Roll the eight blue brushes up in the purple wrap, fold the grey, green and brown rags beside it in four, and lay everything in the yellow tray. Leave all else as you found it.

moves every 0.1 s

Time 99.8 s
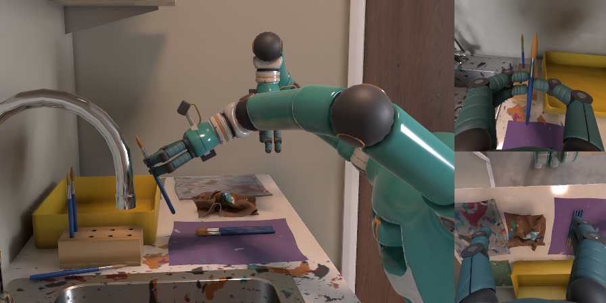C511 R524559599500600500510500401126t500425646i512574647m488574647e542537661 L461559518412546487485501599005t500512629i512491631m488490631e551527462

L517509514502501486500
L517510513502501486500e496501505
L517511513503501485500e493505505
L517513513503501484500e493504507
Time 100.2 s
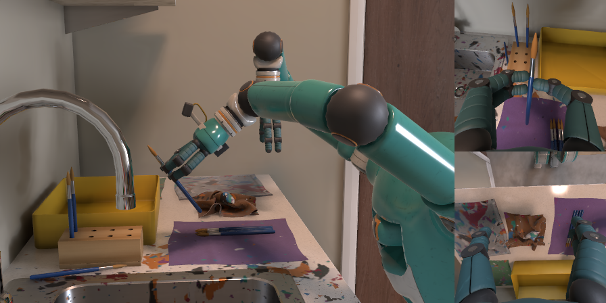C511 R524559598500600500510500401126t500425646i512574647m488574647e542536661 L469564524424565490487500599005t500512629i512491631m488490631e549527464

L517513514502501484500
L517513514502501485500
L517513515502501485500
L517514515502501484500
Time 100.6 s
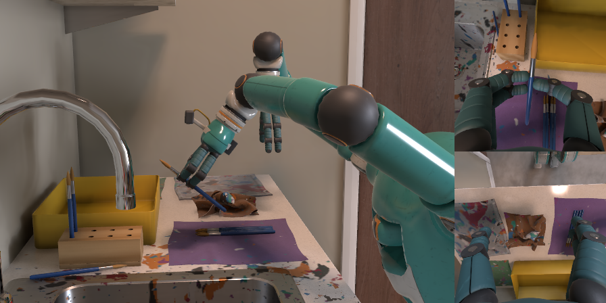C511 R524559599500600500510500401126t500425646i512574647m488574647e542536661 L478571531441581494489499599005t500512629i512491631m488490631e547528468

L515515514503501484500
L515516514503501485500
L515516514502501485500
L514516514502501485500
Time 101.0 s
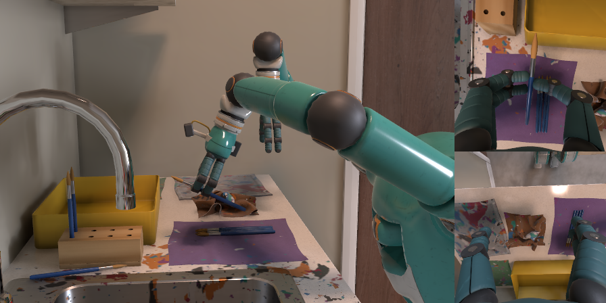C511 R524559599500600500510500401126t500425646i512574647m488574647e542536661 L485578537462592498490498599005t500512629i512491631m488490631e543530473

L513516513502501486500
L513516512502501486500
L513516512502501487500
L512516511502501488500
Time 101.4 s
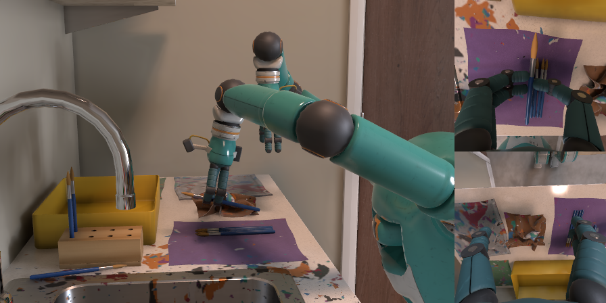C511 R524559599500600500510500401126t500425646i512574647m488574647e542536661 L491585543481598501491497600005t500512629i512491631m488490631e539534477

L511515511502501488500
L510515510502500489500
L509515509502500490500
L508514508501501491500
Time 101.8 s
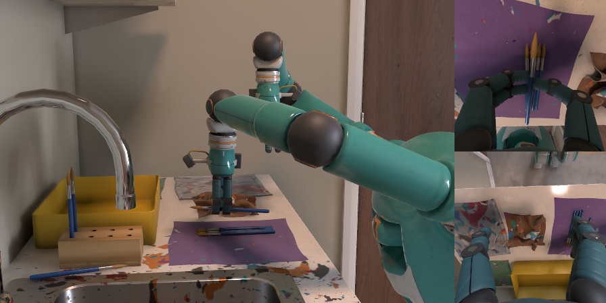C511 R524559599500600500510500401126t500425646i512574647m488574647e542536661 L496592547498600504491495599005t500512629i512491631m488490631e536539481

L507513507501501492500
L506512506501500494500
L504511504501500497500
L501510501e499502500
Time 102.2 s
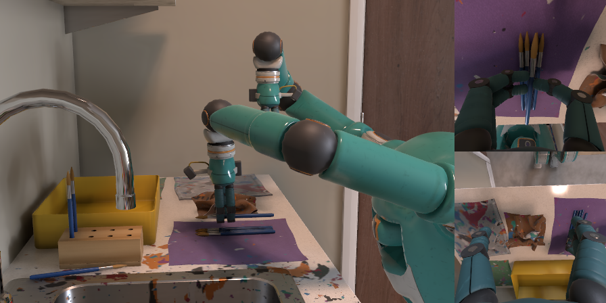C511 R524559599500600500510500401126t500425646i512574647m488574647e542536661 L498597550505600506491495599005t500512629i512491631m488490631e534543483

L500510499e500500499
L500509499e499502499
L500507500
L500506500
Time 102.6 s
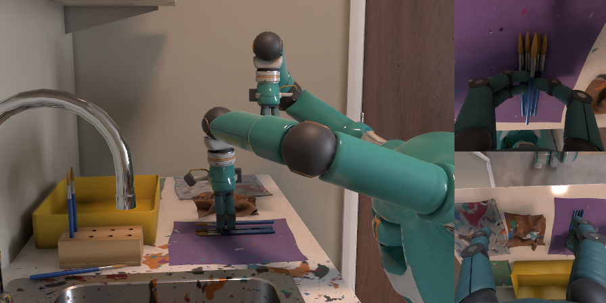C511 R524559599500600500510500401126t500425646i512574647m488574647e542536661 L498600549505600506491495599005t500512629i512491631m488490631e534544483

L500504500
hold
hold
L500501500500499500500
L500502501500497500500t500498499i500502499
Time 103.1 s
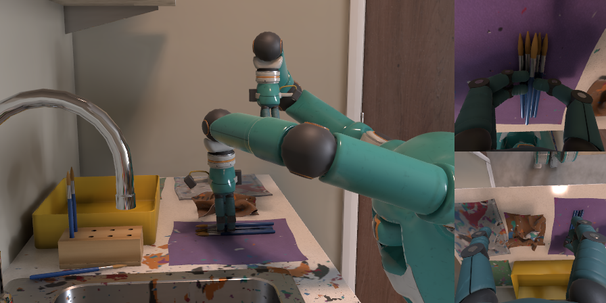C511 R524559599500600500510500401126t500425646i512574647m488574647e542536661 L498601549505600506491495599005t500512629i512491631m488490631e534544482

Lt500499500i500501500m500501500
Lt500501500i500499500m500499500
Lt500502500i500498500m500498500
Lt500504500i500496500m500496500
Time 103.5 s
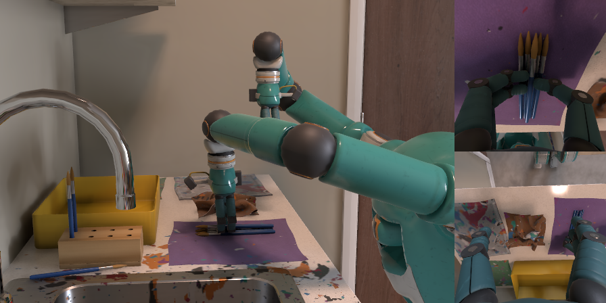C511 R524559599500600500510500401126t500425646i512574647m488574647e542536661 L498602550505600506488495599007t500513630i512490631m488489631e534544483

Lt500505500i500495500m500495500
Li500493500m500495500
hold
hold
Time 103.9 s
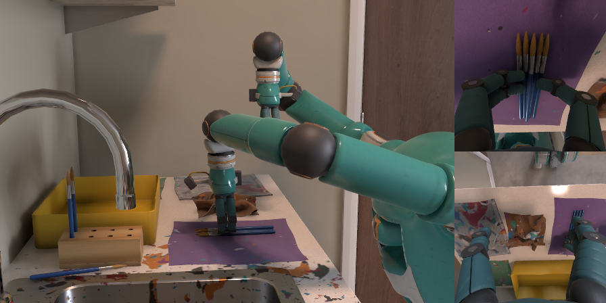C511 R524559599500600500510500401126t500425646i512574647m488574647e542536661 L498602550505600506489495599018t500518630i512483631m488483631e534544483

hold
hold
hold
hold
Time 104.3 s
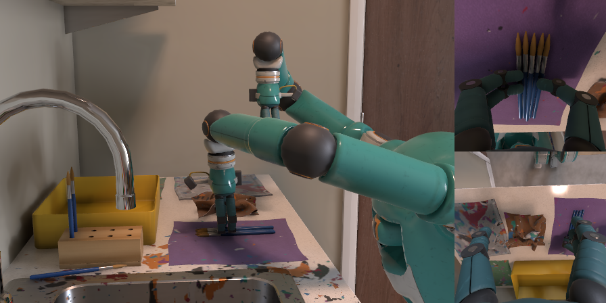C511 R524559599500600500510500401126t500425646i512574647m488574647e542536661 L498602550505600506489495599019t500518630i512482631m488483631e534544483

hold
hold
L499496500
L499492499
